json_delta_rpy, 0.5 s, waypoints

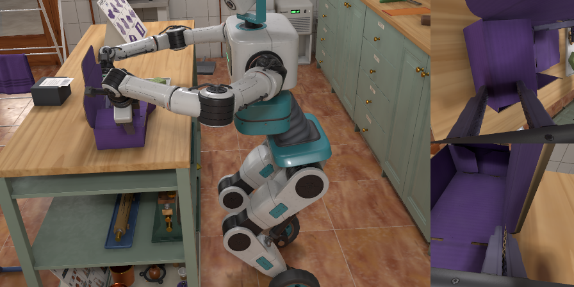R 591 -29 21, -2 82 -57, 100 0 -3, 2. L 473 176 90, 2 -63 -78, 1 -78 63, 51. Base. Camera 254 1517 762, -3 -87 -50, -100 6 -4

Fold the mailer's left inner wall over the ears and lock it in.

{"right": {"position": {"x": 1.3, "y": -0.2, "z": -2.1}, "rotation": {"roll": 0.3, "pitch": -0.4, "yaw": -0.5}, "grip": 0.00}, "left": {"position": {"x": 1.3, "y": -8.7, "z": -9.4}, "rotation": {"roll": 22.2, "pitch": 0.2, "yaw": 0.0}}, "base": {"forward": -0.1, "left": 0.0, "turn_left": 0.0}}
